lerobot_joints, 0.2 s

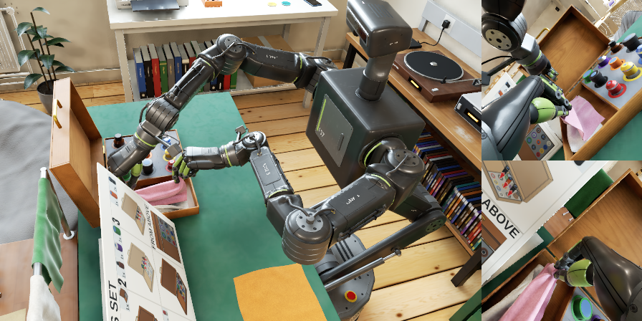R joints 108 7 -115 59 92 -46 40, 672 3 863, 7 3 -100, 95 29 8, 0, tips 14 41 126, 25 49 125, 5 48 126, -10 43 56, -22 42 51. L joints 91 24 -94 117 19 -82 82, 532 -3 869, 54 0 -84, -81 26 -53, 0, tips 15 -45 125, 26 -50 126, 6 -52 128, -10 -42 56, -22 -42 51. Torso joints 237. Base. Camera 649 715 1635, -27 -67 -69, -95 30 8
{"right_j1.pos": 108.2, "right_j2.pos": 7.5, "right_j3.pos": -115.0, "right_j4.pos": 59.0, "right_j5.pos": 91.8, "right_j6.pos": -46.2, "right_j7.pos": 40.3, "right_grip.pos": 0, "right_thumb_x.pos": 14.5, "right_thumb_y.pos": 41.1, "right_thumb_z.pos": 125.5, "right_index_x.pos": 24.6, "right_index_y.pos": 49.4, "right_index_z.pos": 125.4, "right_middle_x.pos": 5.2, "right_middle_y.pos": 47.7, "right_middle_z.pos": 125.6, "right_ring_x.pos": -10.0, "right_ring_y.pos": 43.3, "right_ring_z.pos": 56.1, "right_little_x.pos": -21.9, "right_little_y.pos": 42.0, "right_little_z.pos": 50.9, "left_j1.pos": 90.7, "left_j2.pos": 24.3, "left_j3.pos": -93.7, "left_j4.pos": 117.2, "left_j5.pos": 19.4, "left_j6.pos": -82.3, "left_j7.pos": 81.9, "left_grip.pos": 0, "left_thumb_x.pos": 14.8, "left_thumb_y.pos": -45.2, "left_thumb_z.pos": 125.1, "left_index_x.pos": 26.0, "left_index_y.pos": -49.8, "left_index_z.pos": 125.6, "left_middle_x.pos": 6.3, "left_middle_y.pos": -52.3, "left_middle_z.pos": 127.5, "left_ring_x.pos": -9.7, "left_ring_y.pos": -42.4, "left_ring_z.pos": 55.8, "left_little_x.pos": -21.9, "left_little_y.pos": -41.6, "left_little_z.pos": 50.9, "t1.pos": 237.3, "forward.pos": 0.0, "left.pos": 0.0, "turn_left.pos": 0.0}

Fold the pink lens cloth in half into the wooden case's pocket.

{"right_j1.pos": 107.8, "right_j2.pos": 8.4, "right_j3.pos": -115.5, "right_j4.pos": 59.8, "right_j5.pos": 91.0, "right_j6.pos": -46.2, "right_j7.pos": 39.4, "right_grip.pos": 0, "right_thumb_x.pos": 16.1, "right_thumb_y.pos": 59.3, "right_thumb_z.pos": 119.1, "right_index_x.pos": 21.6, "right_index_y.pos": 41.2, "right_index_z.pos": 122.7, "right_middle_x.pos": 5.0, "right_middle_y.pos": 40.9, "right_middle_z.pos": 122.0, "right_ring_x.pos": -10.1, "right_ring_y.pos": 43.5, "right_ring_z.pos": 56.0, "right_little_x.pos": -21.6, "right_little_y.pos": 42.0, "right_little_z.pos": 50.9, "left_j1.pos": 89.8, "left_j2.pos": 22.1, "left_j3.pos": -93.8, "left_j4.pos": 115.5, "left_j5.pos": 19.0, "left_j6.pos": -82.8, "left_j7.pos": 82.2, "left_grip.pos": 0, "left_thumb_x.pos": 16.4, "left_thumb_y.pos": -62.6, "left_thumb_z.pos": 118.9, "left_index_x.pos": 21.4, "left_index_y.pos": -39.6, "left_index_z.pos": 122.2, "left_middle_x.pos": 5.8, "left_middle_y.pos": -40.8, "left_middle_z.pos": 121.7, "left_ring_x.pos": -9.9, "left_ring_y.pos": -42.3, "left_ring_z.pos": 55.8, "left_little_x.pos": -21.5, "left_little_y.pos": -41.3, "left_little_z.pos": 51.2, "t1.pos": 237.3, "forward.pos": 0.0, "left.pos": 0.0, "turn_left.pos": 0.0}
